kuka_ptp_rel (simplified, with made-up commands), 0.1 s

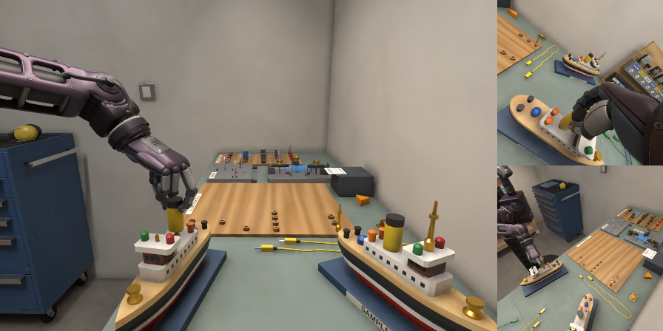R joints 59 126 -70 120 63 -62 78, 244 -565 173, 3 -3 -100, 39 -92 4, 18, tips 13 25 104, 20 54 105, 5 56 105, -9 35 47, -18 35 43. Torso joints 651. Base. Camera -40 -937 357, 77 58 -26, 60 -80 -1

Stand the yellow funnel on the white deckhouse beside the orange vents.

PTP_REL {A1 -0.01, A2 0.01, A3 -0.12, A4 0.09, A5 -0.14, A6 0.07, A7 0.15}
GRIP(2.7)
